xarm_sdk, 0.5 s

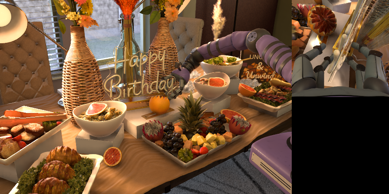R 638 272 108, -22 75 -62, 90 40 17, 64, tips 18 -44 147, 18 36 146, -18 6 143, -18 -21 150. Camera -534 786 627, 87 -30 -39, -33 -94 -1
arm.set_servo_cartesian([638.3, 272.1, 107.5, 165.1, -49.8, 125.7])
arm.set_gripper_position(435)
arm.move_thumb(18.1, -44.4, 146.6)
arm.move_index(18.4, 36.1, 146.4)
arm.move_middle(-18.4, 5.8, 142.8)
arm.move_ring(-18.4, -21.4, 149.9)

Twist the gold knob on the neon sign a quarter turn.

arm.set_servo_cartesian([637.9, 264.0, 107.3, 164.8, -49.7, 125.9])
arm.set_gripper_position(436)
arm.move_thumb(18.1, -43.8, 146.5)
arm.move_index(18.4, 36.0, 146.5)
arm.move_middle(-18.4, -5.1, 137.0)
arm.move_ring(-18.4, -10.5, 147.0)
